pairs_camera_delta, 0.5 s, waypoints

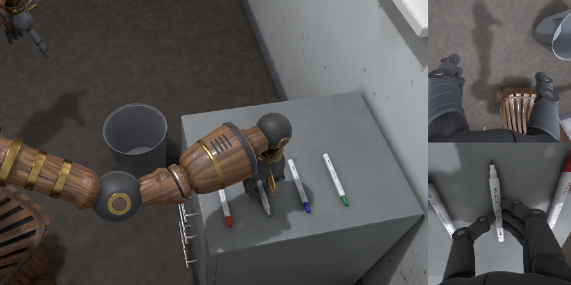R 116 110 1077, -3 58 82, -98 15 -15, 8, tips 0 -16 144, 23 10 146, 0 10 146, -23 11 146. L -628 -335 1455, -4 58 82, 84 46 -29, 126, tips 0 76 145, 23 -74 147, 0 -74 147, -23 -74 147. Camera 1557, 4 -58 -82

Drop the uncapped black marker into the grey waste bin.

R: position x=+0 y=-14 z=-16 rotation rx=+0.0 ry=-0.2 rz=+0.2 grip=-8 thumb thumb_x=+0 thumb_y=+25 thumb_z=-13 index index_x=+0 index_y=-13 index_z=-6 middle middle_x=+0 middle_y=-13 middle_z=-6 ring ring_x=+0 ring_y=-13 ring_z=-6 | L: position x=-1 y=+0 z=+0
